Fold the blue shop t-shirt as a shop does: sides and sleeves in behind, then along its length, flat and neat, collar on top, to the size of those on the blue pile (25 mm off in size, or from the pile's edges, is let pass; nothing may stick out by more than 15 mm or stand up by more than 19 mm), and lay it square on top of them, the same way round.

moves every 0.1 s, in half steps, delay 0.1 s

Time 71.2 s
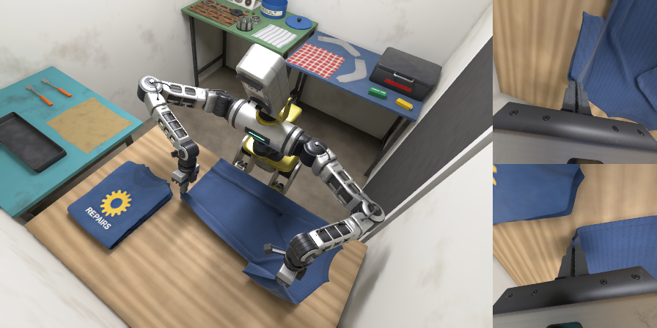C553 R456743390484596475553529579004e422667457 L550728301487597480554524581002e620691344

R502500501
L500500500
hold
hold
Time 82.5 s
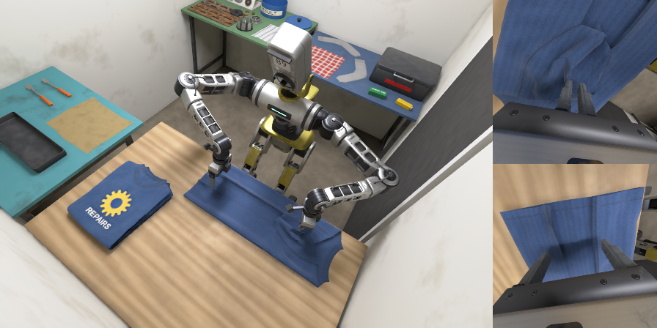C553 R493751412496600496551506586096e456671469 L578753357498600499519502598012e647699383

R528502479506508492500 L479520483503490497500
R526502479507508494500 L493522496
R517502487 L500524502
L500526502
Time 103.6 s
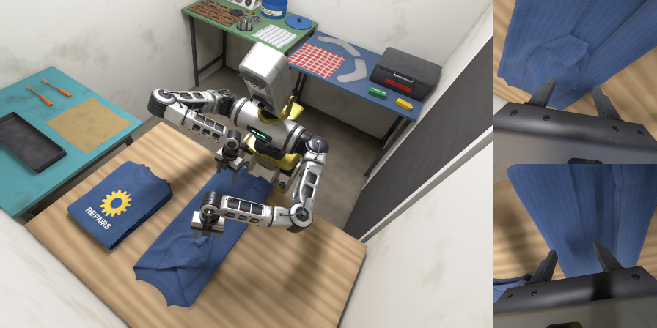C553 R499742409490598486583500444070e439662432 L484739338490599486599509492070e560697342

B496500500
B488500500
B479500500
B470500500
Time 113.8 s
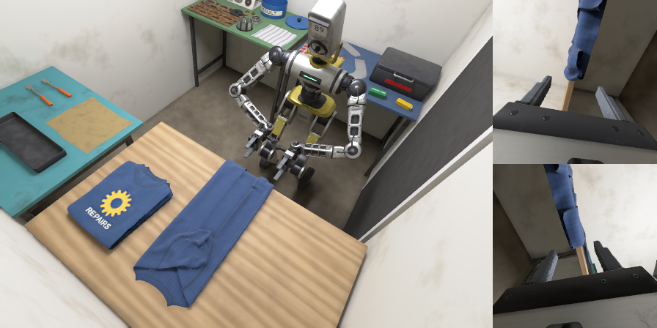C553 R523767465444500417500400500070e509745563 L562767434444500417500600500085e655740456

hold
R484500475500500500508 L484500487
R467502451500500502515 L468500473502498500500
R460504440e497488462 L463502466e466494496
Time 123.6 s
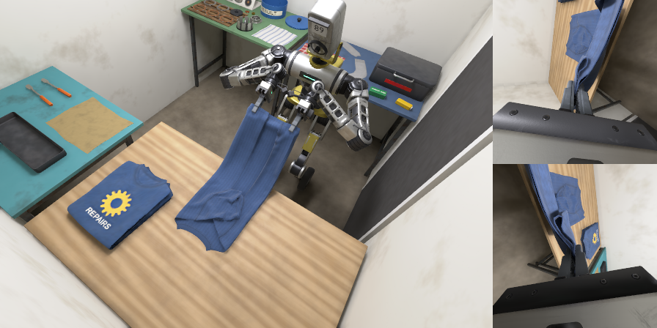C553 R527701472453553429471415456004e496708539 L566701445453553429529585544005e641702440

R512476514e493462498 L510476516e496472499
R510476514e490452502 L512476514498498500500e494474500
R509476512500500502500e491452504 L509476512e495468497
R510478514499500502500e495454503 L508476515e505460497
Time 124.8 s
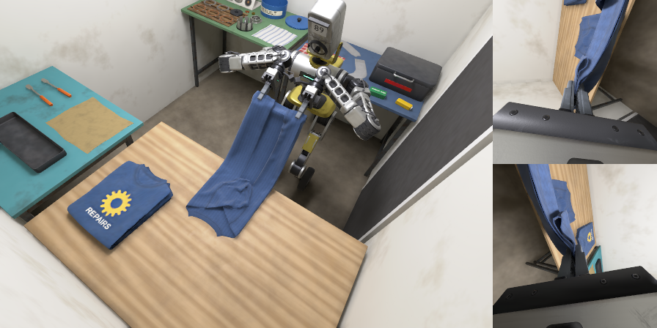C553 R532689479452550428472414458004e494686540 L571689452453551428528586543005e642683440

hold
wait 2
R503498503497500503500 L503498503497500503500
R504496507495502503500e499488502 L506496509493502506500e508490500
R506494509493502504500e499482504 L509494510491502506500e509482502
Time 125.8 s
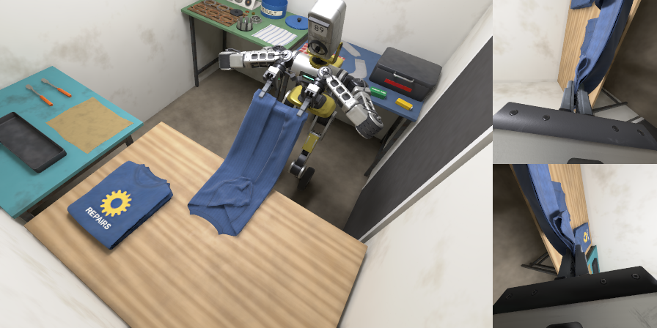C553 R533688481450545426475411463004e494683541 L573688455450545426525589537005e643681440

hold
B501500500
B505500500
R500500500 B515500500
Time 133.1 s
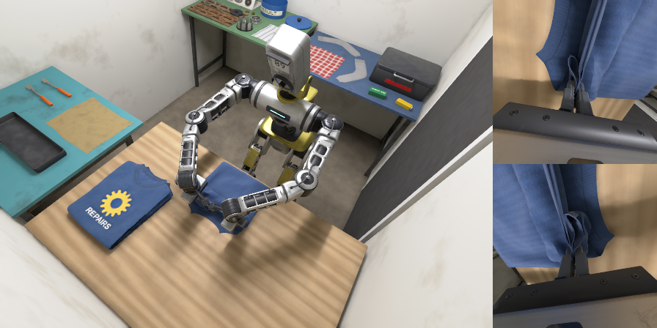C553 R472756390514597521446526420004e465701450 L513756362514597521554475581005e572700378

R502482501495500503500e486484510 L500482502497500503500
R502464501489500507500 L500464502492500508500
R501456504487500507500 L502454501488500509500
R500456502489500507500 L502456501488500509500
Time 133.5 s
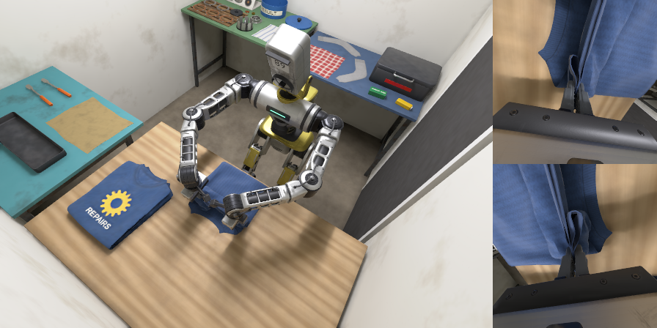C553 R472751390511598516445519418004e462699452 L513751362511598517554480582005e575698377

R500456502489500507500 L500456502490500509500
R503456503488500509500 L503456503488500509500
R506454507484500512500 L506454507484500510500
R509452512481500513500 L509452512483500513500e538472486
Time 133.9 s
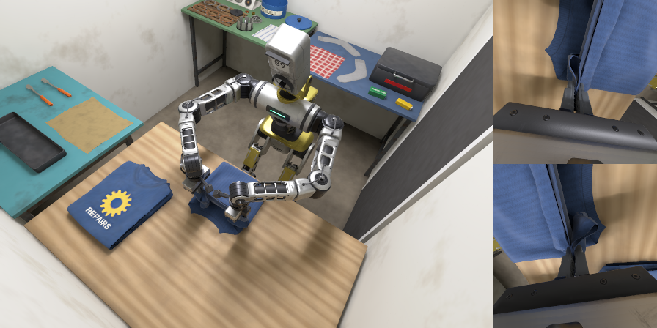C553 R473741391504600506445508417004e457695457 L514741363504600507555492583005e581694374

R510450514481500513500 L510450516481500515500
R510450516481500513500 L512450516481500515500
R510450514481500515500 L510450514481500515500
R510450514481500515500e486472526 L510450516481500513500
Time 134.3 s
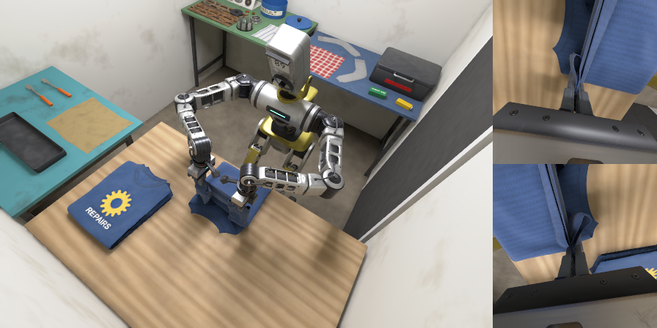C553 R475729394493599489445487418004e451689465 L516729367492599490555513582005e592688371

R512450516481500513500e486470528 L512450516481500513500
R512450516481500513500 L512450514481500513500
R510450514481500515500 L510450514481500513500
R510450514479500516500 L510452516481500513500
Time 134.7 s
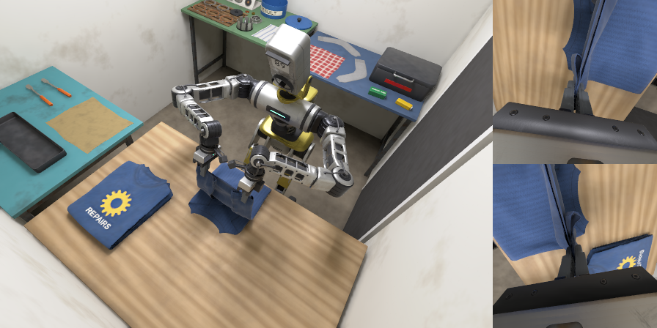C553 R477719397484596476447471420004e449685469 L518719370484596476553529580005e596684371

R510456516477500516500 L512456516477500516500
R513462517477500516500 L513462517477500516500
R513464519477500516500 L513464517477500516500
R513464519477500516500 L513464517477500516500
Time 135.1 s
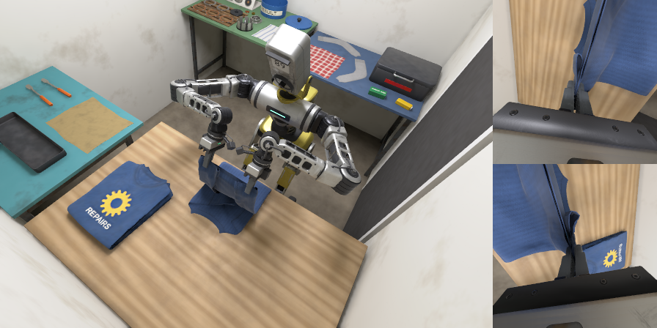C553 R480709401472586458452450428004e447680475 L521709374472586458548550572005e602679371

R513464517477500516500 L513464519477500516500e519480501
R515464517478500518500 L513464519477500516500e516474504
R513464519476500518500 L513464519477500516500e513480503
R513464519476500518500 L513464517475500516500e511484501
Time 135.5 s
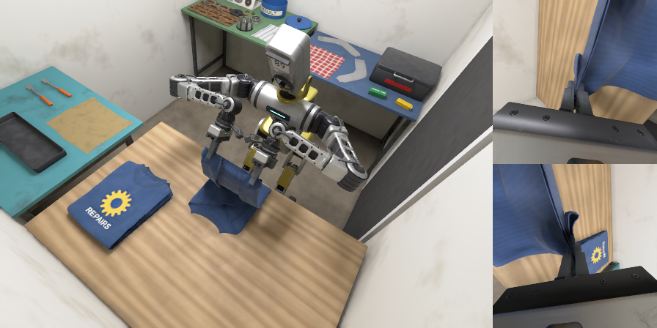C553 R483701406462573443459432439004e446677478 L524701378462574444541568561005e605674372

R513466517477500516500 L513464517475500516500
R513464517477500516500 L513464517477500516500
R513464517478500518500 L513464519477500516500
R513466517477500516500e506472509 L513466517477500516500e506472507
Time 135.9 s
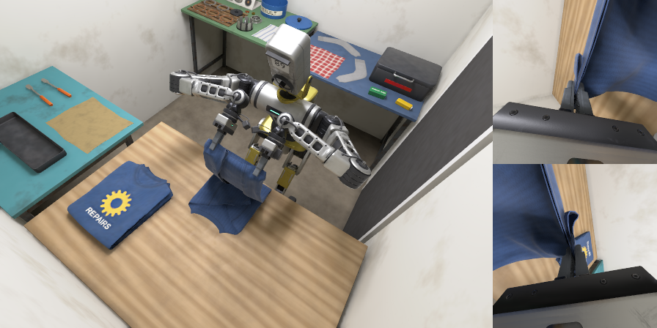C553 R485694409455559433467419451004e446674479 L526694382455559433533581549005e606672372

R509480510486500510500e504476509 L509480510486500510500e506476507
hold
hold
hold
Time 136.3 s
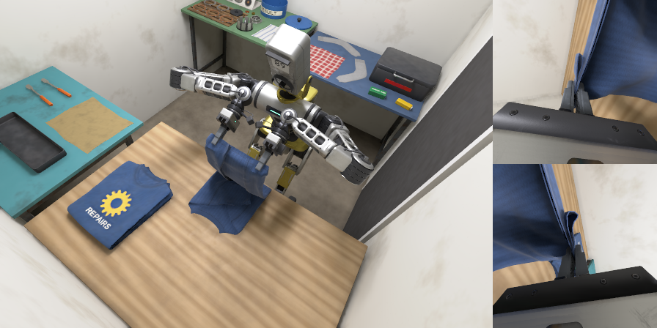C553 R486691411452550428472414458004e447670480 L528691384452550428528586542005e606668374

hold
hold
hold
L500500502
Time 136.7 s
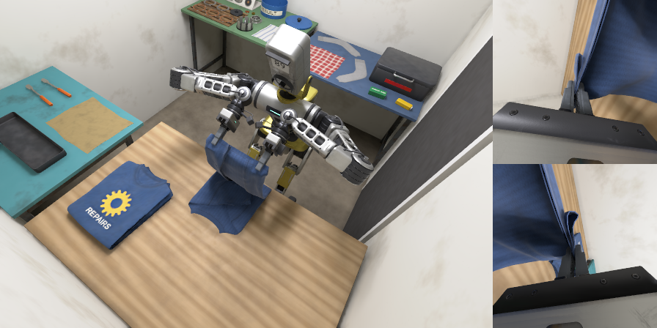C553 R486691411452551428472414458004e447670480 L528691384452551429529586542005e606668373

hold
hold
hold
hold
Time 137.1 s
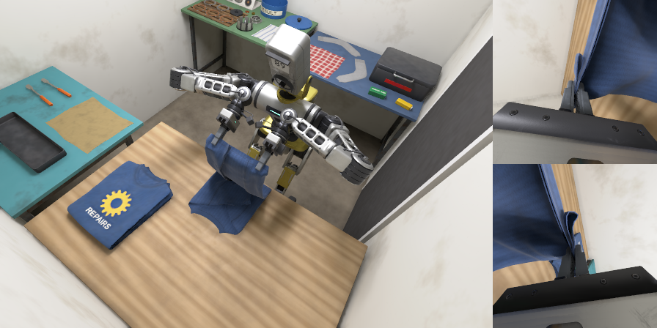C553 R486691411452551428472414458004e447670480 L528691384452551429529586542005e606668373

B494500500
B484500500
B471500500
B460500500
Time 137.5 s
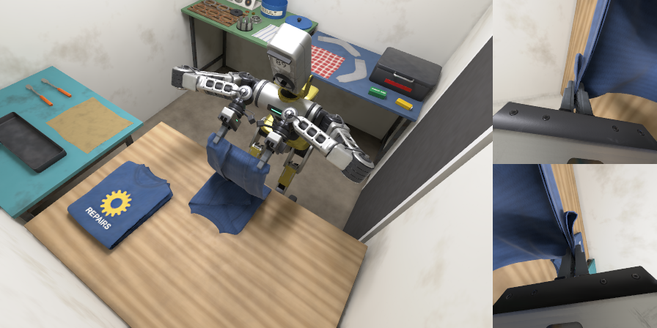C553 R489691414452551428472414458004e449670483 L530691387452551429529586542005e608668376

L502498501 B450500500
B443500500
B439500500
R500498502 B437500500
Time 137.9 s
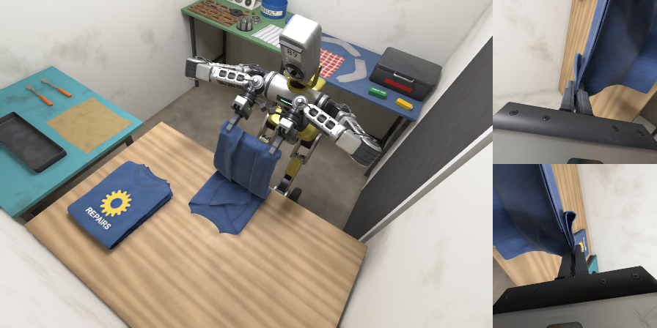C553 R501691433452551428472414458004e460670500 L543691406452551429529586542005e619668393

B437500500
B439500500
B445500500
B452500500
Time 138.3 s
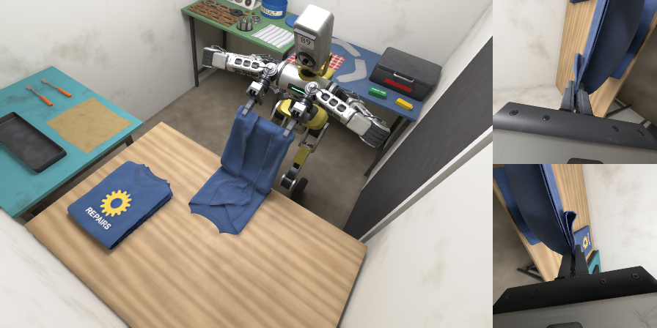C553 R516690456452550428472414458004e476670523 L558690429452551428529586542005e635668416

B462500500
B473500500
B486500500
hold
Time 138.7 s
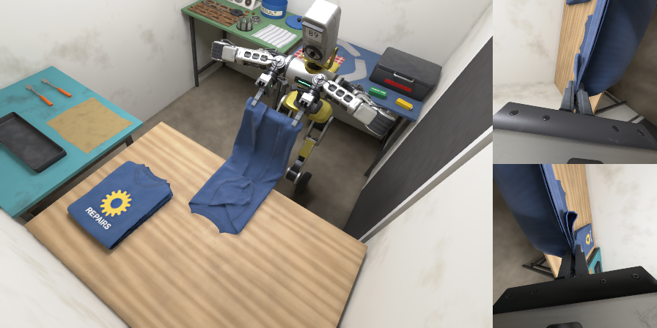C553 R525690469452550428472414458004e485670537 L566690442452550428529586542005e644668431

hold
hold
hold
hold
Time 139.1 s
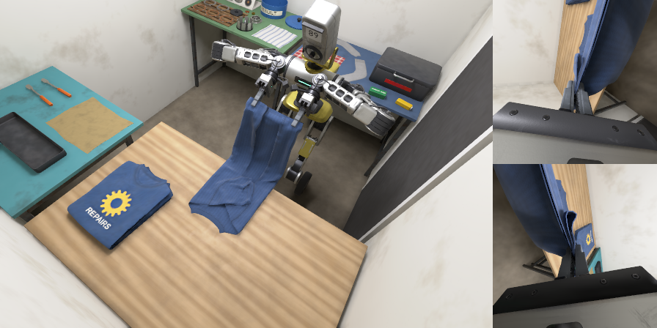C553 R525691469452551428472414458004e486670538 L566691442452551429529586542005e645668431

hold
hold
hold
hold
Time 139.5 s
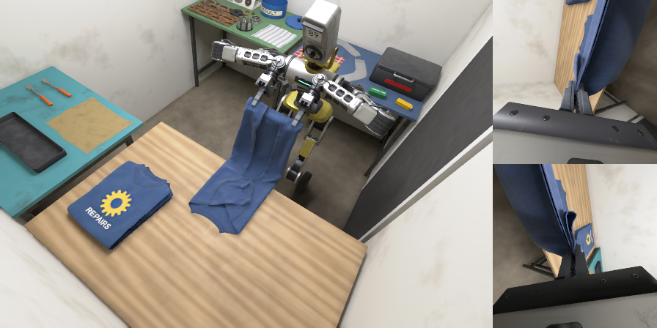C553 R525691469452551428472414458004e486670538 L566691442452551429529586542005e645668431

hold
hold
hold
hold
hold
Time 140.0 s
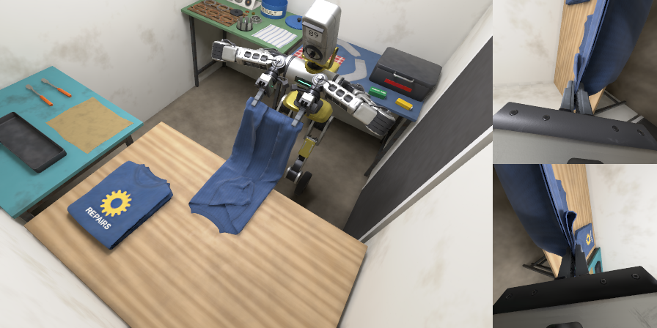C553 R525691469452551428472414458004e486670538 L566691442452551429529586542005e645668431

hold
R496504493 L496504493
R490508486 L490508486
R488510484502500500500 L487512483502500500500
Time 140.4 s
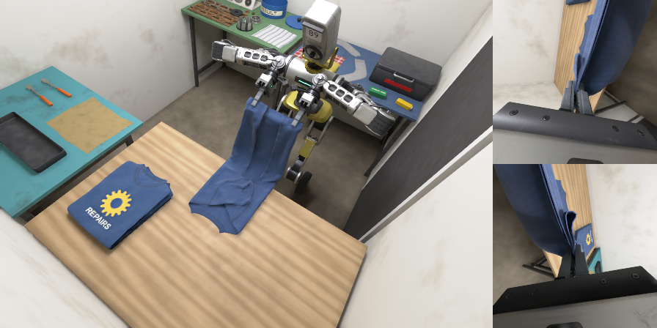C553 R525691468452551428472414458004e486670538 L566691441452551429529586542005e645668431

R488510486 L490512484
R490510484 L490510484
R490510484500500500500 L490510484
R488510484 L488510484502500500500
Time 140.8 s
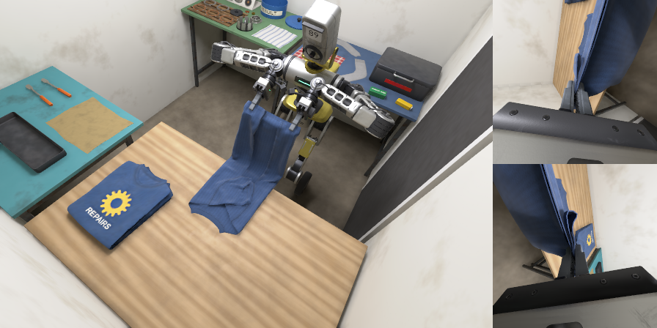C553 R522693465452551429472414457004e485672538 L564693437452551429529586543005e645670430

R488510484502500500500 L488510484
R488510484 L490510484
R490510486 L490510486500498498500
R494506491500500498500 L494504491
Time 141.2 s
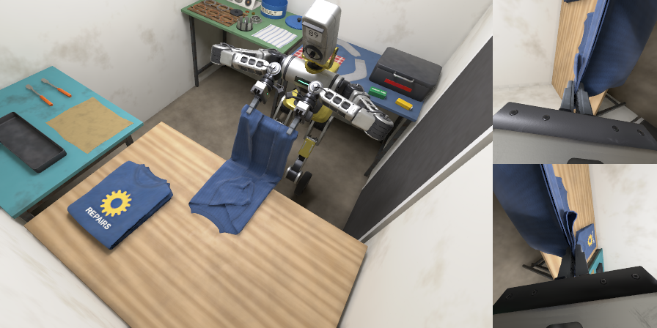C553 R520695461453553429471415456004e485674538 L561696434452552430529585544005e645672430

L497500497500500500500
L500500500
hold
hold
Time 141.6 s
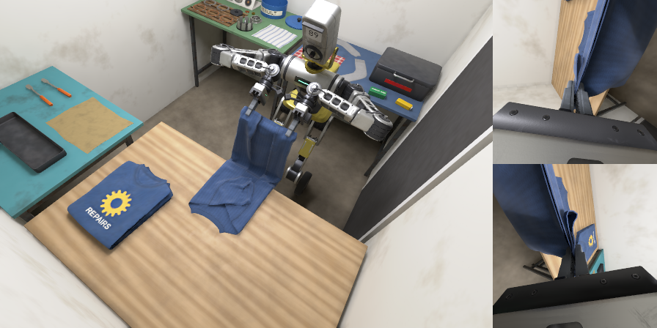C553 R519696460453553429470415456004e484675538 L560696433453553429529585544005e645673430

B503500500
B514500500
B529500500
B543500500
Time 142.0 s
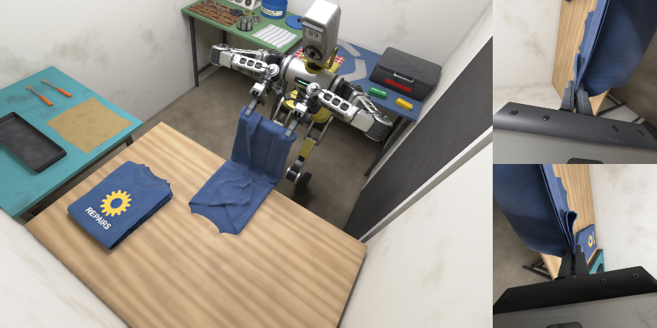C553 R518696459453553429471415456004e483675536 L559696431453552429529585543005e644673428

B551500500
B551500500
B543500500
B529500500
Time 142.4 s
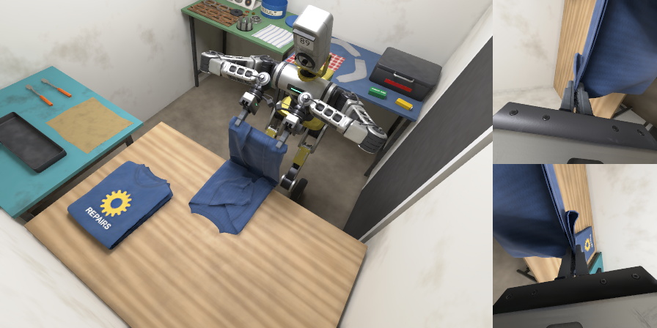C553 R506696441453553430470415456004e472675519 L548696414453553429529585544005e632673411

B513500500
hold
hold
hold
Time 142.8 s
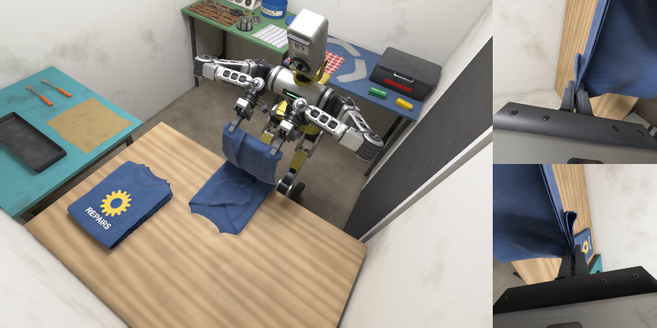C553 R502696434453553429470415456004e467675512 L543696407453553429529585544005e628673404

hold
hold
hold
hold
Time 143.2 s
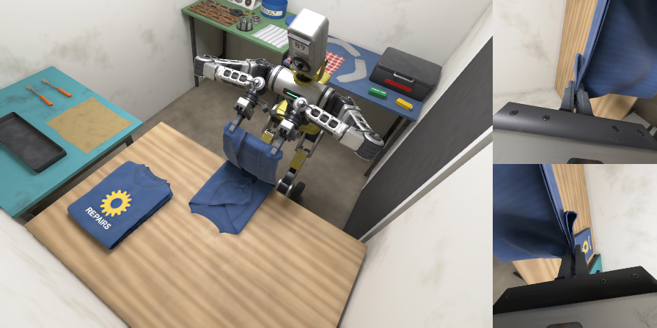C553 R502696435453553429470415456004e468675512 L544696407453553429529585544005e628673405

hold
hold
hold
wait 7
R494506491505500497500 L494506491505500497500
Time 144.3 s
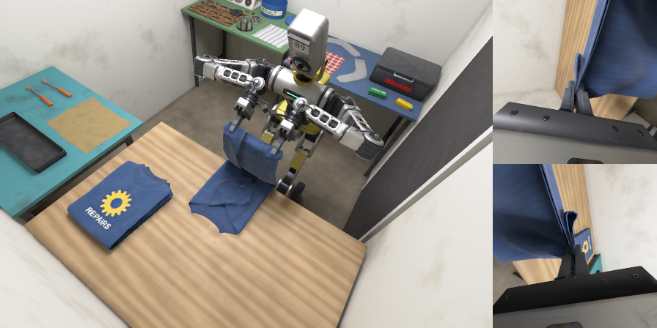C553 R502696435453553429470415456004e468675512 L543696407453553429529585544005e628673404

R487512483511500493500 L487512483511500493500
R484514479510500491500 L484514479512500491500
R487514481510500491500 L485514481512500491500
R487514481513500493500 L487514481513500493500
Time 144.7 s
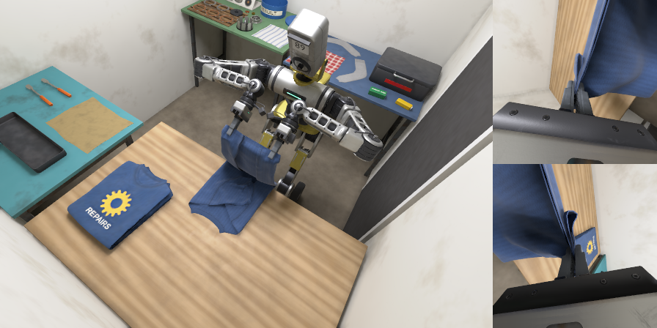C553 R499699431456561434466421449004e468676511 L541699403456561434534579551005e627674404

R486514479513500493500 L486514479513500493500
R487516481512500491500 L486514479512500491500
R485514481510500491500 L485514481510500491500
R485514481510500491500 L485514481511500493500
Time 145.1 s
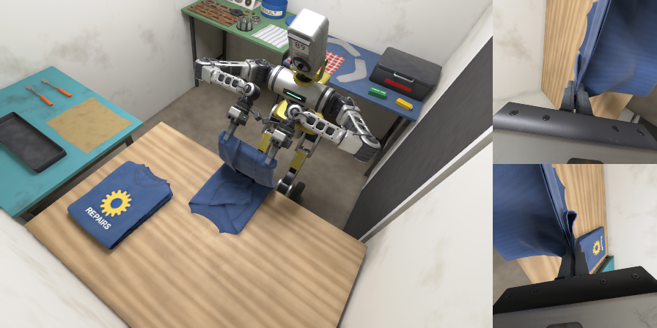C553 R497702427460569440462428443004e468677510 L538702399460569440538573557005e626675404

R487516481512500491500 L487516481513500493500
R484520479513500493500 L486520479512500491500
R484524477513500493500 L484524477512500491500
R484528477512500491500 L484528477512500491500
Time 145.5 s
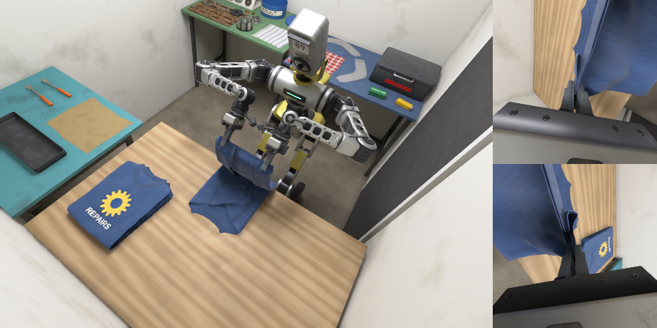C553 R493707421464577447457437436004e469679506 L535707394465578447543563565005e622677404

R484528479512500491500 L484528479512500491500
R484526479512500491500 L484526479513500493500
R484526479512500491500 L484526477513500493500
R484528477512500491500 L486526477512500491500
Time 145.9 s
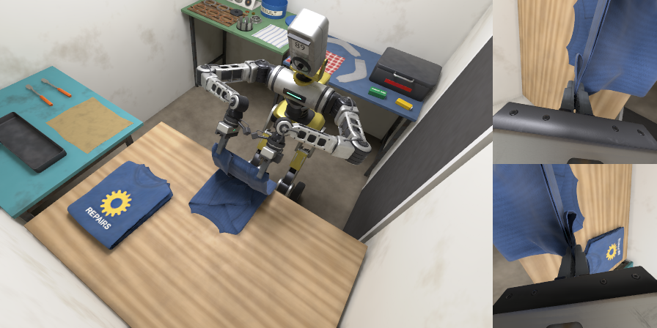C553 R490712417469583454453445431004e471681503 L532712390469584454546555570005e619679404

R484528477512500491500 L484526479512500491500
R484526479512500491500 L484528479512500491500
R485524481513500493500 L484526479513500493500
R491516488 L490514486507500496500
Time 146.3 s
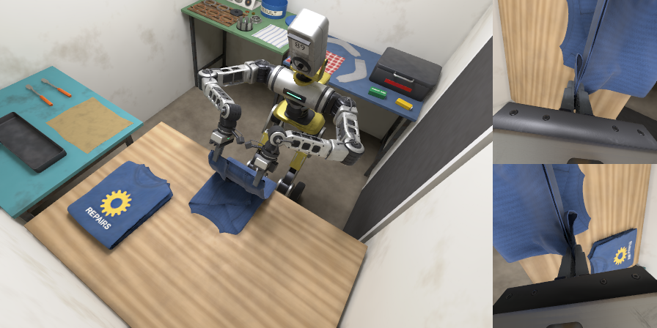C553 R487719412476590464450456425004e474683497 L528719384476590464550543575005e612682404

R497504497501500498500 L497504497
R500498500
hold
hold
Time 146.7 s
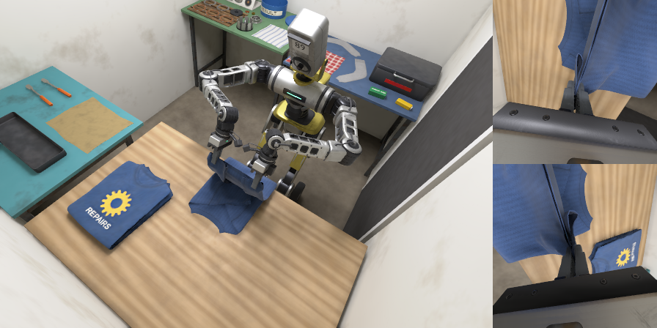C553 R486719411477590464450457425004e474684497 L528719384476590465550543575005e612682404

R500500502502500500500
R501500504 L502500501
R503498505 L503500505 B502500500
R506498507 L506500509 B505500500
R506500509 L507500511 B507500500
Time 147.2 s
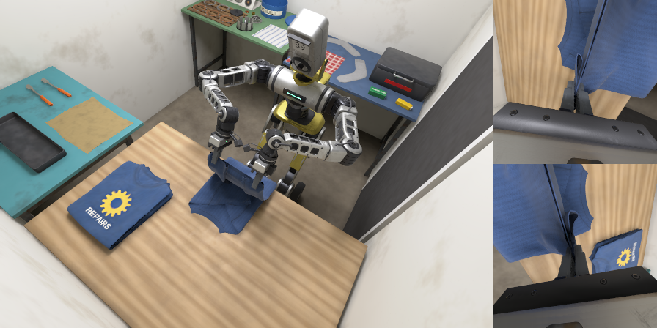C553 R487719412477591465450458425004e474684497 L528719384476590465550543575005e612683404

R509502512 L509500510e510490500 B508500500
R512500516e494492510 L510500514e508492500 B509500500
R513498517 L513500517 B510500500
R513500517 L513500519 B511500500
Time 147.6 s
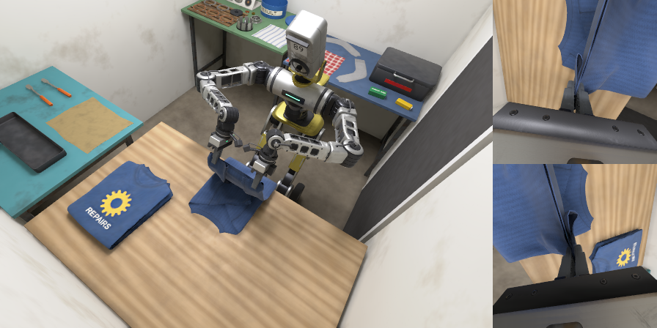C553 R487719411477591465450458425004e471683495 L528719384476590465550543575005e612681401

R514502521 L515500519 B512500500
R516502523 L516500521 B513500500
R516500525 L516500523 B514500500
R516500525 L516500525 B515500500
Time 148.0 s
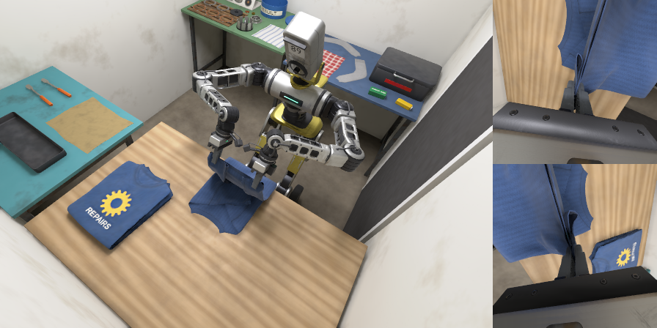C553 R487719412477591465450458425004e467683494 L528719384476590465550543575005e612682396

R518500524 L519500526 B516500500
R519500526 L519500526501500498500 B517500500
R519500526 L519500526 B517500500
R519500526 L519500526 B516500500
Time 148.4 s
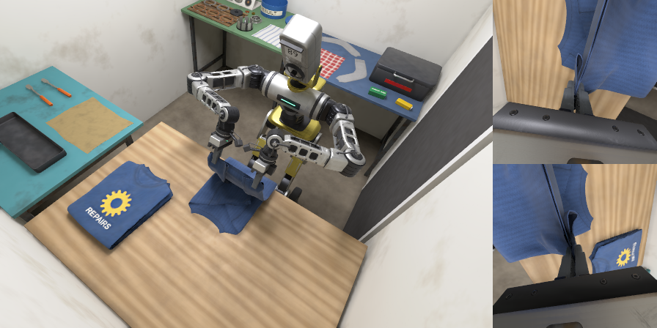C553 R487719411477591465450458425004e460683489 L528719384477591465550542575005e610682388

R519500528 L519500528500500500500 B516500500
R519500528 L519500528 B516500500
R519502526 L519500526 B516500500
R518500524 L518500524 B516500500
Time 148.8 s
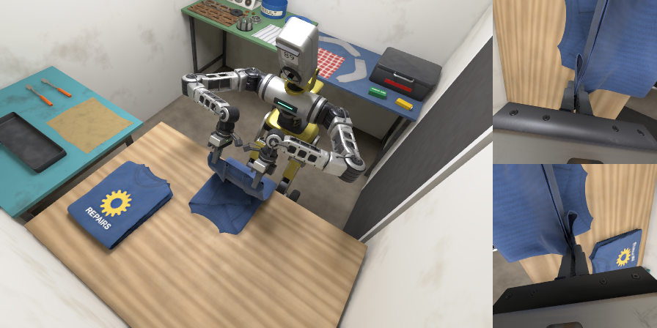C553 R487719412477591465450458425004e455683486 L528719384476591465550542575005e609682382

R516500525 L516500525 B515500500
R516500523 L516500523e508494500 B514500500
R516500521 L516500521e508494500 B513500500
R513500519 L515500519e506494500 B512500500
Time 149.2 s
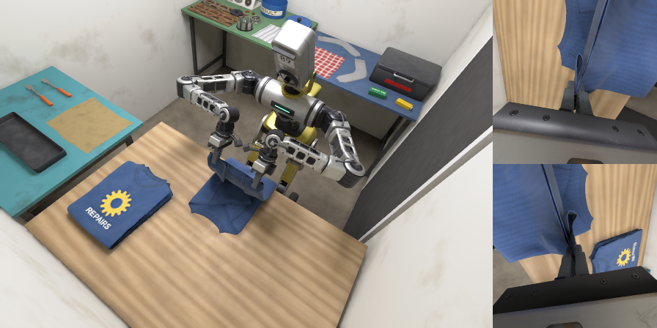C553 R487719411477591465450458425004e452683483 L528719384476591465550542575005e607681378

R513500517 L513500517 B511500500
R512500516 L510500516 B510500500
R510500514 L510500514 B508500500
R507500513 L509500510 B507500500
